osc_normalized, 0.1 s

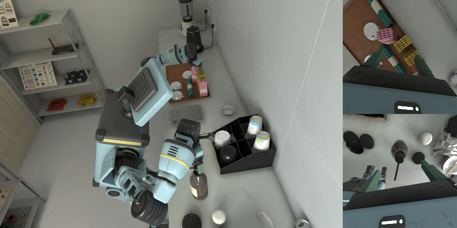R 377 -280 308, 0 -1 -100, 35 -94 1, 110. L 510 609 193, 19 35 -92, 65 -75 -15, 83. Base. Camera 368 -860 1165, -6 72 -69, 99 -7 -15

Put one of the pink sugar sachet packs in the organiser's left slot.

[0.000, 0.000, 0.000, 0.000, 0.000, 0.000, -0.99, -0.016, 0.124, -0.002, -0.024, -0.062, 0.144, -0.57, 0.000, 0.000, 0.000]
